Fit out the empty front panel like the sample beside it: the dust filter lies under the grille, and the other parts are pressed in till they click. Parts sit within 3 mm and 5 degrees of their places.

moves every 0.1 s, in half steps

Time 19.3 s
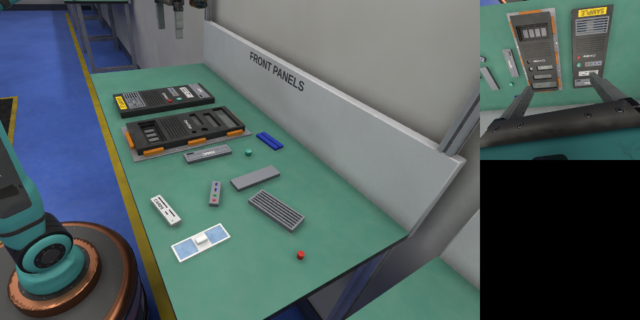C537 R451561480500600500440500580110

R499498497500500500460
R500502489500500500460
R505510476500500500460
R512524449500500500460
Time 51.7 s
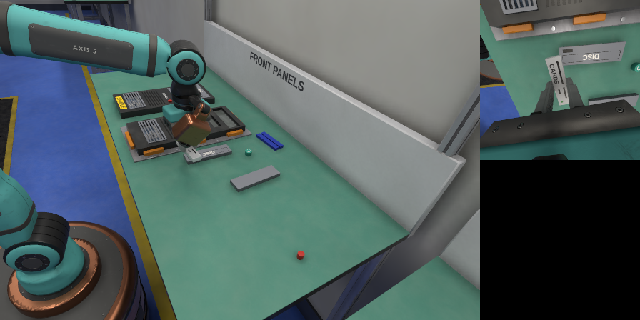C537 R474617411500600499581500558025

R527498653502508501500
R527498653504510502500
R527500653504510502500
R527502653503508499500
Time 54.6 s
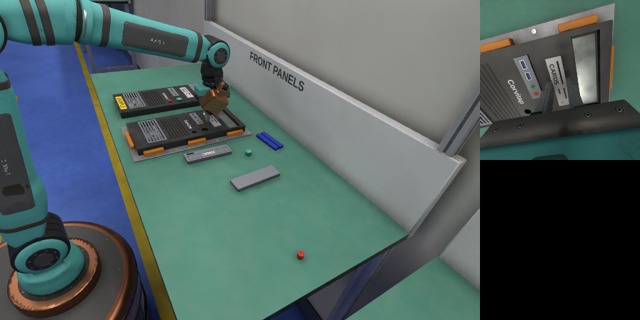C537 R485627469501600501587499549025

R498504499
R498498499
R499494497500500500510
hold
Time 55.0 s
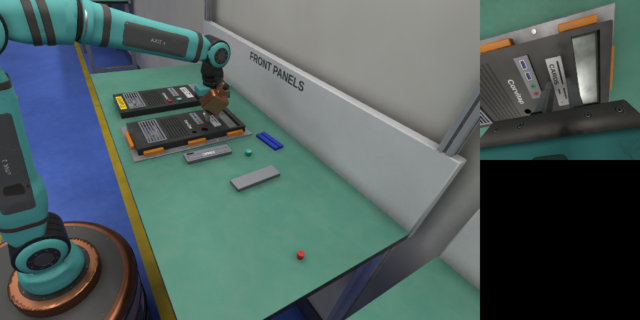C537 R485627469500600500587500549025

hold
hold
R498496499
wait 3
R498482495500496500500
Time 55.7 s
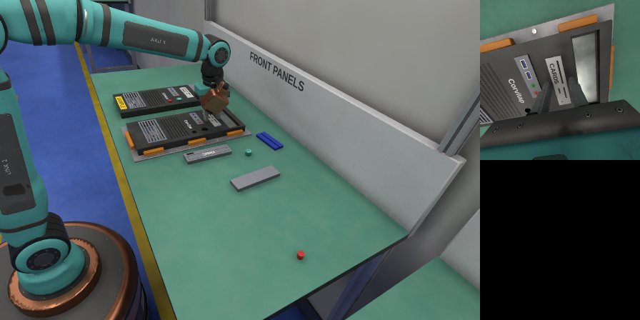C537 R485627469500600500587500549035

R498470488500490500500
R498466469500472500500
R497474449500452500527
R495484427500430500500
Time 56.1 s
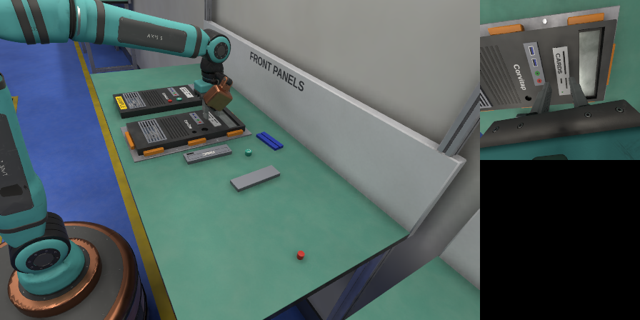C537 R485622464500600500578500563039

R493492411500414500500
R495496401500406500500
R496498399498404499500
R496498399499404497500
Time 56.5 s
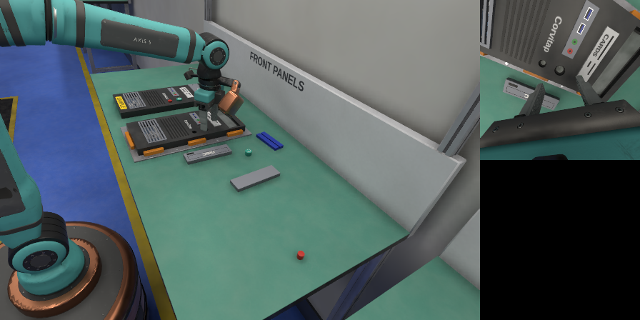C537 R484621446499600501531500595062

R493500400499404497500
R493506405500408500500
R494514413500416500500
R496520436498436499500
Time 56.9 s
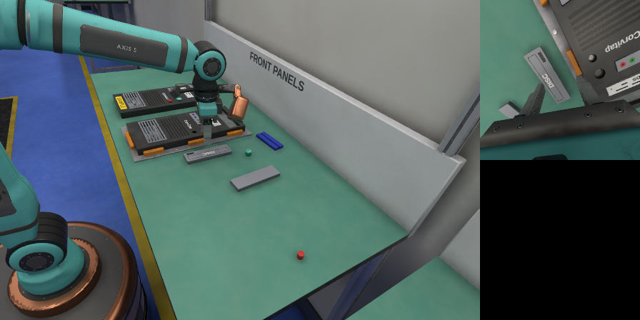C537 R483623429499600501472499596062

R496520457499458497500
R497514480498478499500
R499506491500492500500
hold
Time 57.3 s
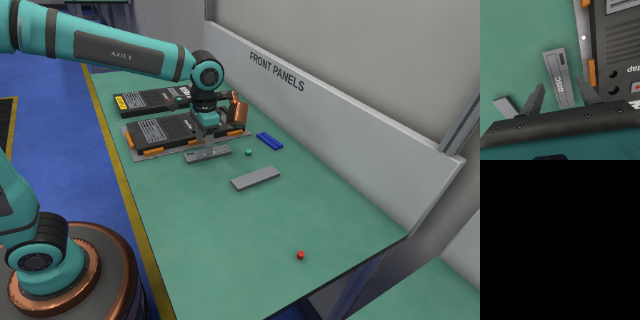C537 R483626423500600500453500588062

R498498499
hold
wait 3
R497496501
hold
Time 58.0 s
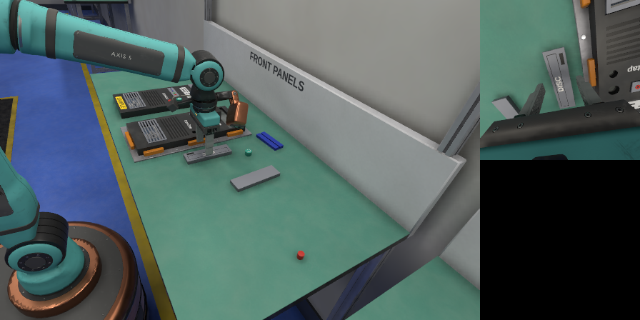C537 R483626423500600500454500589062

hold
R498498499
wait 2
R498516499
R500532500
R500534500
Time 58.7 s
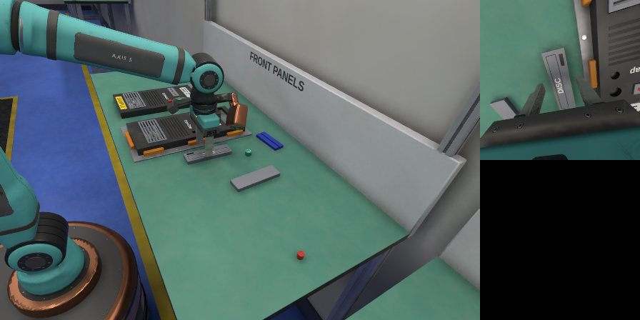C537 R483629423500600500454500589062

R498524499
R496510498
hold
hold
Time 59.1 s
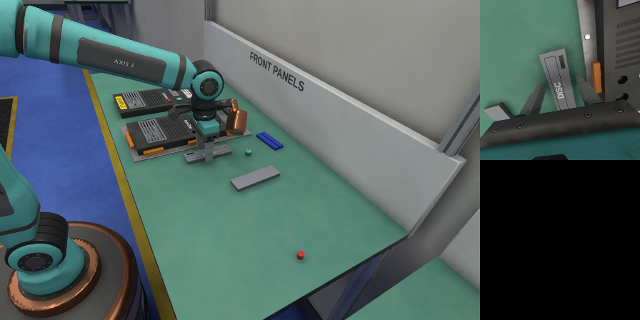C537 R483632423500600500454500589062

R499498502500500500460
R499498502500500500460
R498498499500500500460
R498498499500500500490
R498498499500500500490
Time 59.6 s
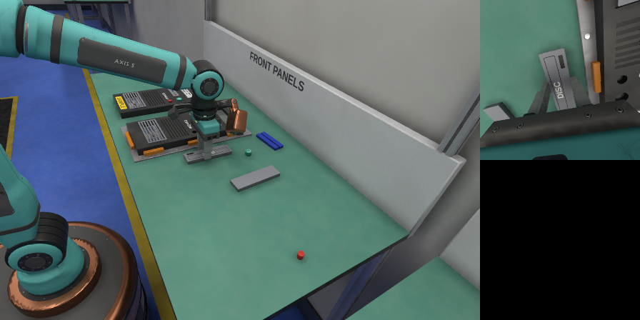C537 R483632423500600500454500589041

R498498499500500500490
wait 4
R498480504500496500500
R501460509500490500500
R506436528500474500500
R513426548500456500500
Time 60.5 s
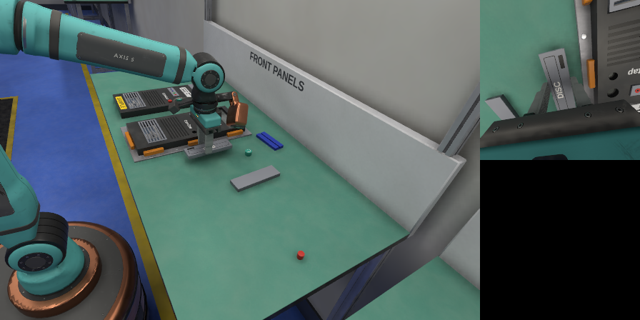C537 R483626425500600500448500585041

R521440571500436500500
R526466586500422500500
R527488593500412500500
R528496596502410501500
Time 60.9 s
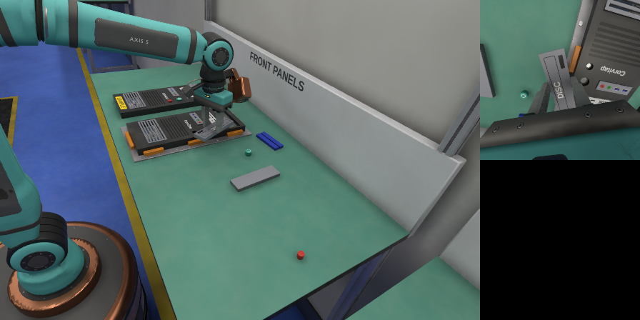C537 R488618440500600499414500552041

R526498595502410501500
R526498595502412501500
R526498597502412501500
R527500593502414501500
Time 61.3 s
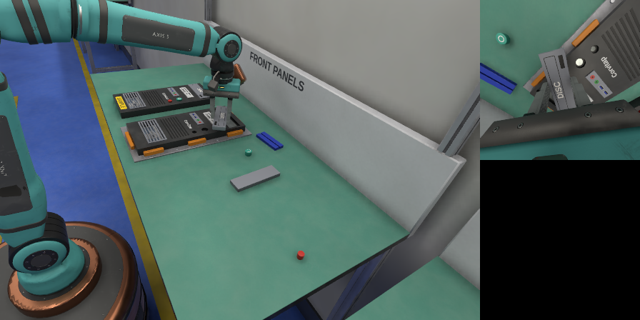C537 R493618456500600500400500503041

R525508583503424499500
R519516566501438498500
R511522543500458500500
R505522524500478500500
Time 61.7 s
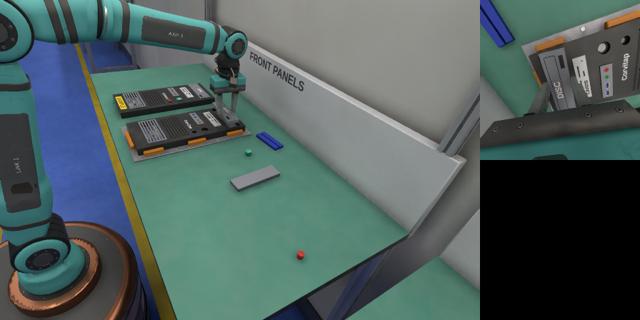C537 R497620471500600500410500457041

R501514507502492501500
hold
hold
hold
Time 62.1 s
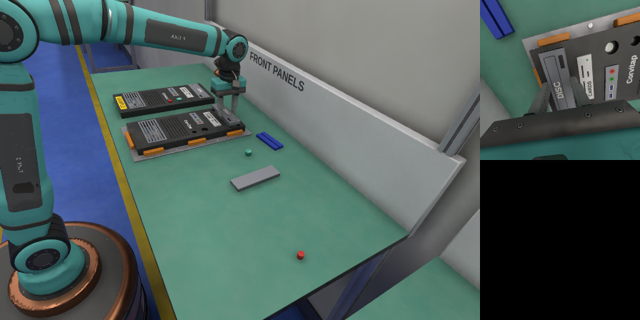C537 R498623473500600500413500452041

R500502500
R500506500
R500514500
R500522500
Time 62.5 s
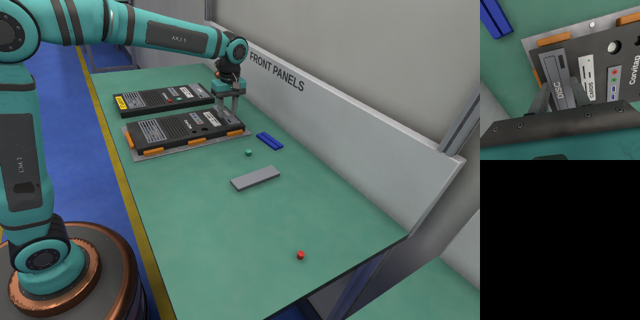C537 R498625473500600500412500452041

R498534499
R498542499
R498540499
hold
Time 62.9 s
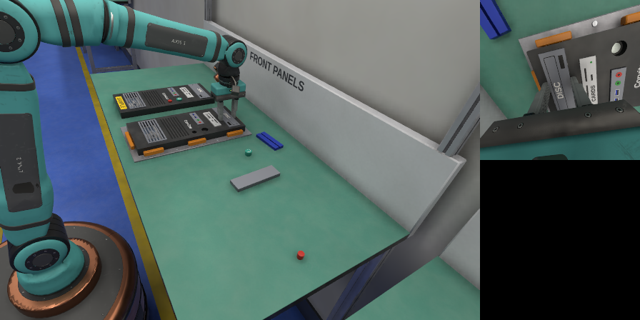C537 R498627473501600501413501452041

R498520499
R498504499500500500500
R498498499
R498494499500500500510
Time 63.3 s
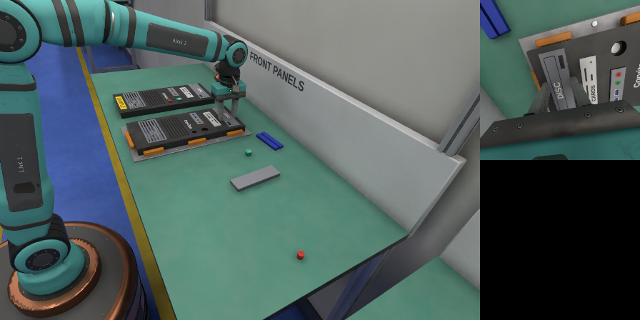C537 R498627473500600500413500451043

hold
hold
hold
hold
hold
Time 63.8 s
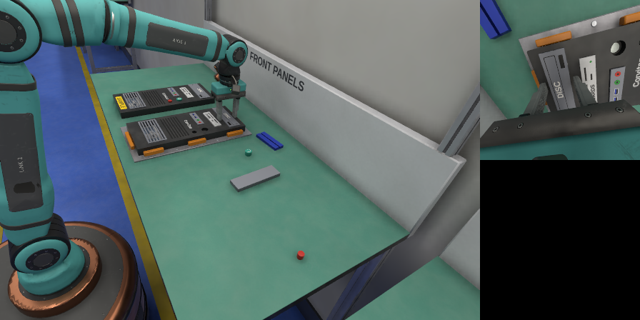C537 R498627473500600500413500451051

R500482494
R503468486
R514464465
R525472439500500500491
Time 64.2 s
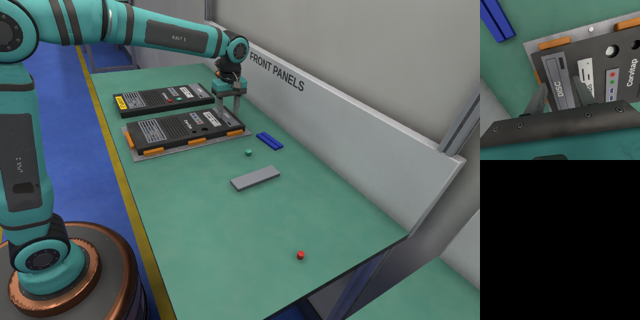C537 R499623470500600500413500451051

R538484412
R546492391
R550496382
R551498380
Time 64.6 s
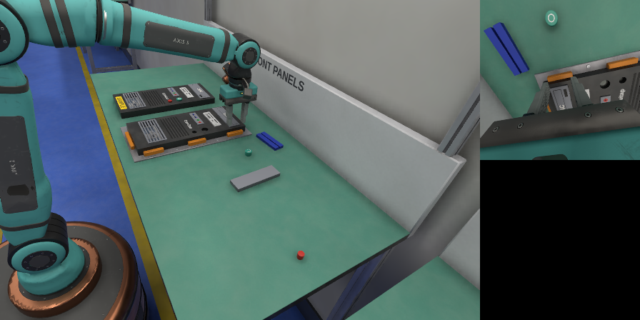C537 R507621452500600501413500451042

R548506386
R544516397
R534522421
R521522448
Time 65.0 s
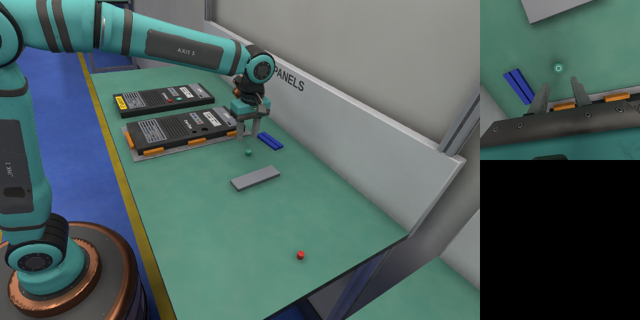C537 R516623433500600501413500451042

R509514473
hold
hold
hold
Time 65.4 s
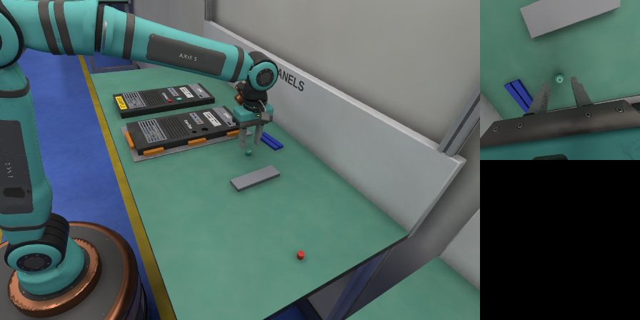C537 R517626429500600500413500451042

hold
hold
R499514502
R498528504
R498534504
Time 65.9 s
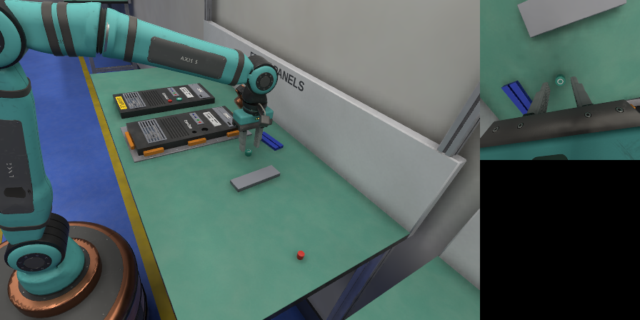C537 R517629430500600500413500451042

R497526501
hold
hold
hold
R498498499500500500460
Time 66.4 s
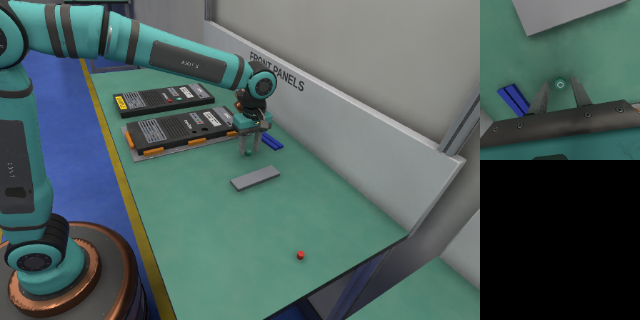C537 R517632430500600500413500451042

R498498499500500500460
R497498501500500500467
hold
hold
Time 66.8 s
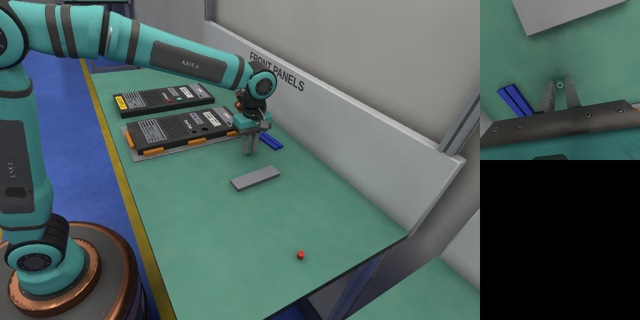C537 R517632430500600500413500451019

hold
R484480507
R468460515
R439434534
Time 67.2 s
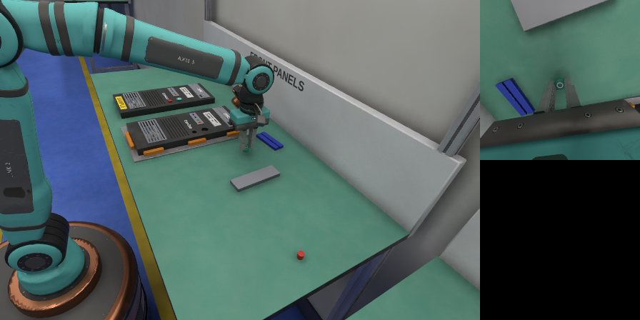C537 R515629431500600500413500451019

R415426550
R393442562
R382468567
R385496566
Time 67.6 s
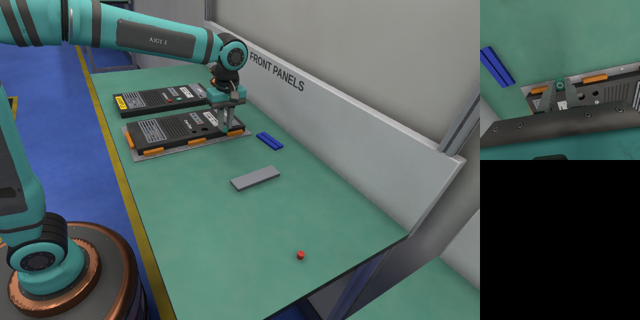C537 R494618443500600500413500451019

R395512561
R418524547
R444524531
R472516515
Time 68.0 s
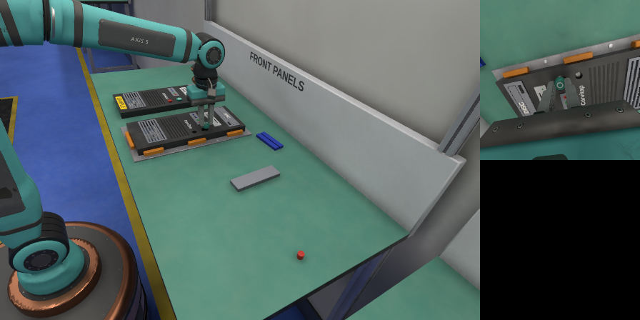C537 R480622451500600500413500451019

hold
hold
hold
R499502497
R499508497
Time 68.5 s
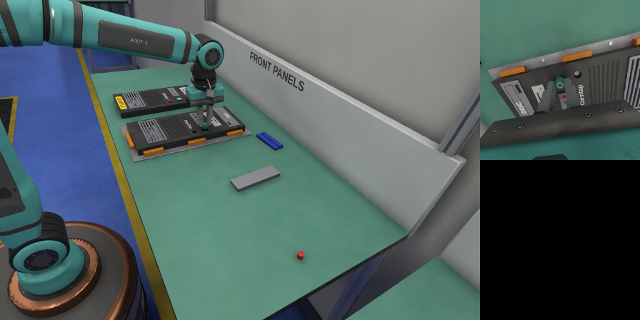C537 R480623452500600500413500451019

R501516498
R500522500
R498534499
R498542499
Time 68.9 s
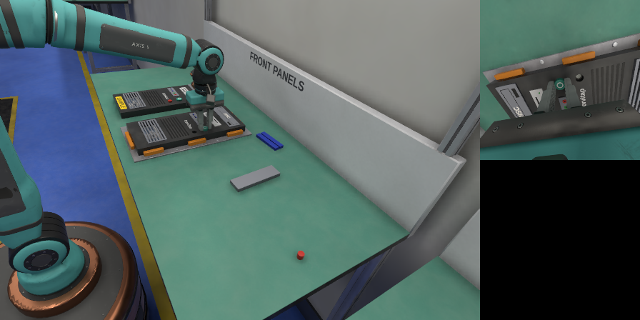C537 R480626451500600500413500451019

R498538499
hold
R498520499
R498504499
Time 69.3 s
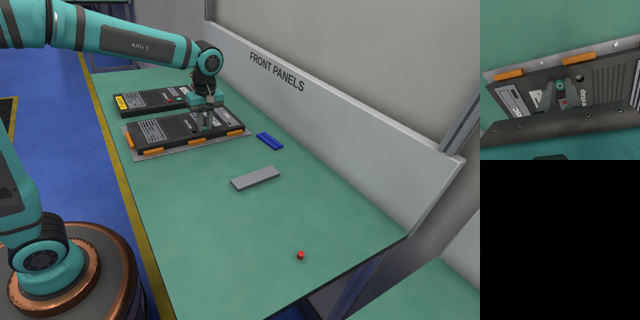C537 R480627451500600500413500452019

R498496499
R498494499500500500511
hold
R498494499
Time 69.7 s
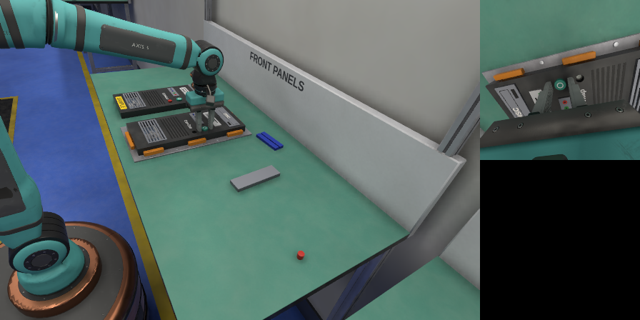C537 R480627451500600500412500452030

hold
hold
hold
R500480494
R507466483
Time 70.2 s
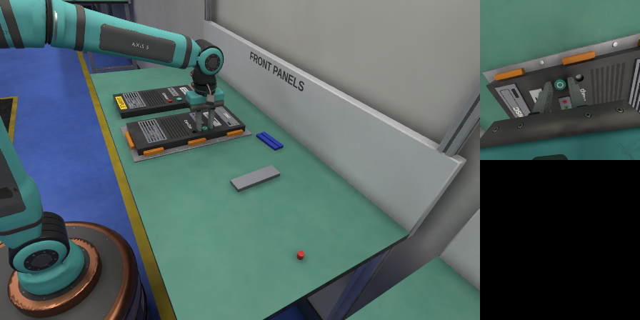C537 R480627451500600500413500452030

R521460459
R537466431500500500505
R556478400
R567490378
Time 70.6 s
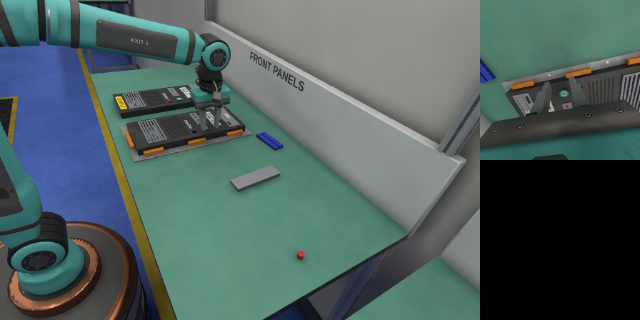C537 R485620443500600500413500452035

R574498366
R575500362
R575498362
R575498362
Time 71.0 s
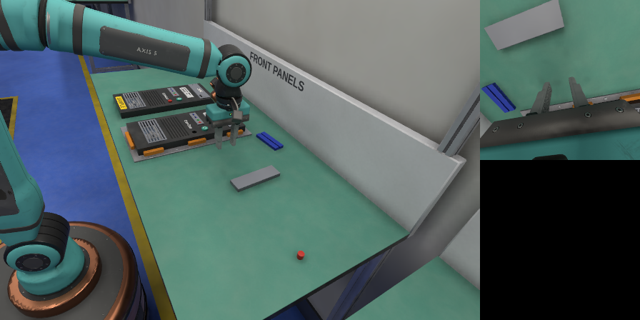C537 R500620415499600501413500451035

R575500362
R575500362
R575498362
R575500362
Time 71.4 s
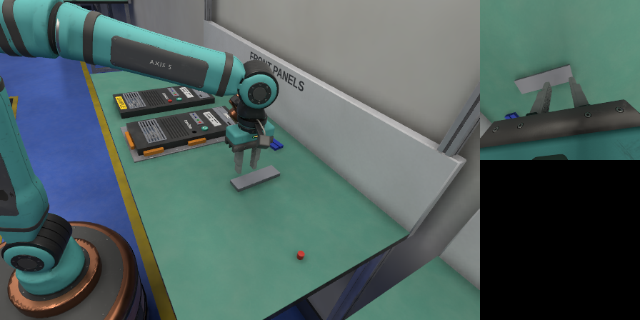C537 R513620393499600501413500452035

R575498362
R575498362
R575498362
R574502364
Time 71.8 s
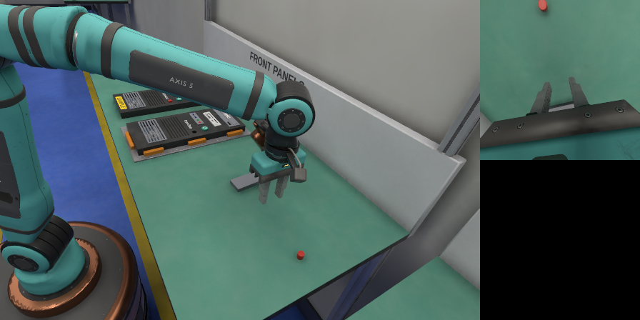C537 R527620367499600501413500452035

R570512371
R562522383
R549528412
R533528440
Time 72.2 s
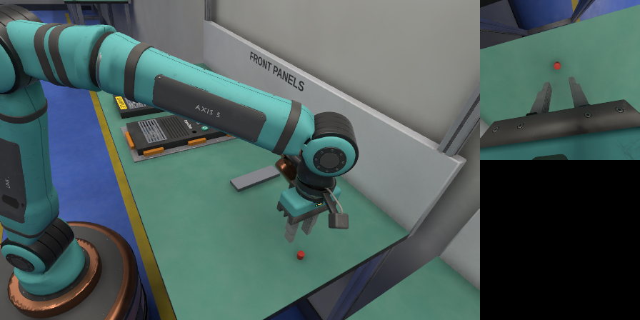C537 R540623344499600501413500452035

R516516470
R505506489
hold
hold
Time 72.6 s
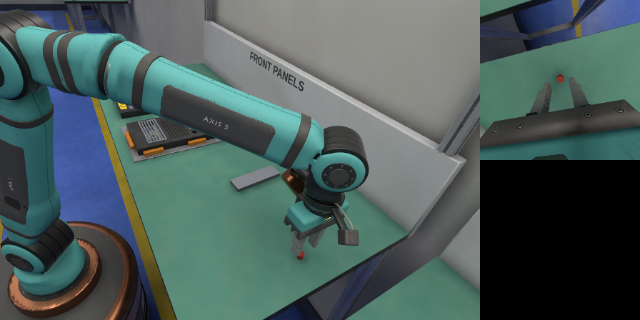C537 R543626338500600500413500452035

R497514503
R495528502
R495532502
R497524501
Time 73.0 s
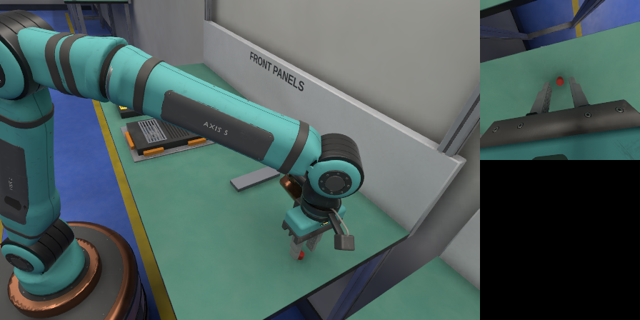C537 R543630338500600500413500452035

hold
hold
hold
R497498501501500498465
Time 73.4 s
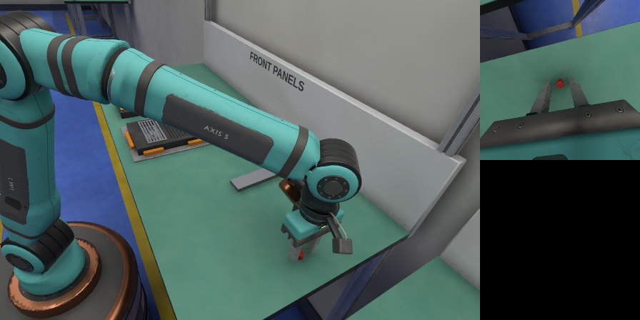C537 R543632338500600500413500452035

R498498499
hold
hold
R497496501
hold
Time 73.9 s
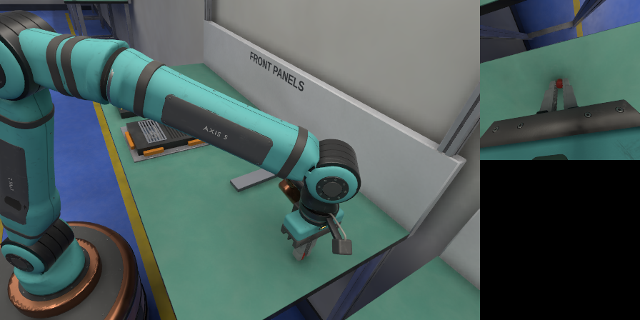C537 R543632338500600500413500452012

hold
hold
R488478513
R477458530
R458432561
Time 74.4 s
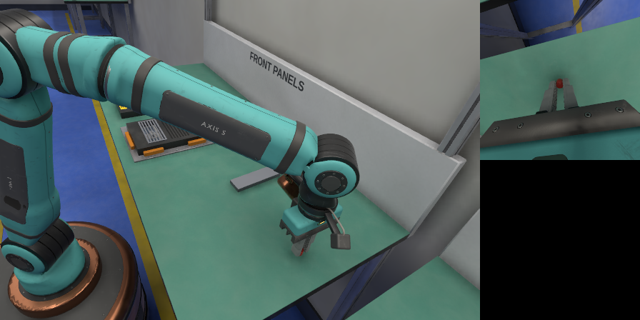C537 R542630339500600500412500452013

R441422586
R426434608
R418458618
R416482623
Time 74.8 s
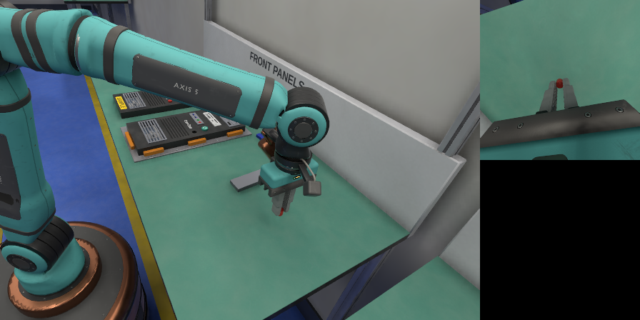C537 R529618359501600500413501452013

R415494625
R415498625
R415498625
R415498625
